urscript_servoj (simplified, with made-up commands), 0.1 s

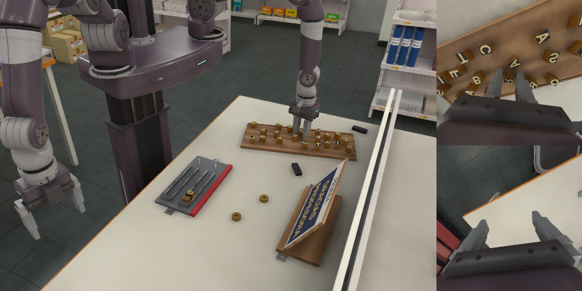R joints 55 42 18 95 0 25 -55, 294 -521 173, -1 1 -100, 0 100 1, 94. L joints 24 62 21 94 0 4 67, 385 331 32, -1 0 -100, -100 0 1, 29. Torso joints 888. Base. Camera 945 -686 751, -57 59 -57, 73 69 -2
right: servoj([0.9601, 0.7346, 0.3089, 1.6653, 0.0004, 0.4402, -0.9610])
right: rq_move(0)
left: servoj([0.4157, 1.0762, 0.3606, 1.6332, -0.0026, 0.0782, 1.1621])
left: rq_move(176)
set_torso([0.888])
set_base([0.000, 0.000, 0.0000])

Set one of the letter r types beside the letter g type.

left: servoj([0.4150, 1.0778, 0.3598, 1.6309, -0.0120, 0.0807, 1.1717])
left: rq_move(255)
set_base([0.000, 0.000, -0.0002])
